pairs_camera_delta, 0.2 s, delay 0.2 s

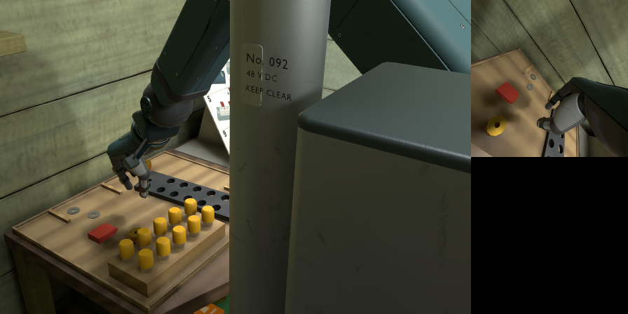R -185 56 871, 7 80 60, -79 -31 52, 12, tips 15 28 125, 16 66 126, 6 43 74. Base. Camera 515, 1 -90 -44

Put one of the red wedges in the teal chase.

position x=-29 y=+21 z=-23 rotation rx=-2.4 ry=-1.4 rz=-0.4 grip=+12 thumb thumb_x=+0 thumb_y=-8 thumb_z=+0 index index_x=+0 index_y=+8 index_z=+0 middle middle_x=+0 middle_y=+0 middle_z=+0 | base forward=+0 left=+0 turn_left=+0.0
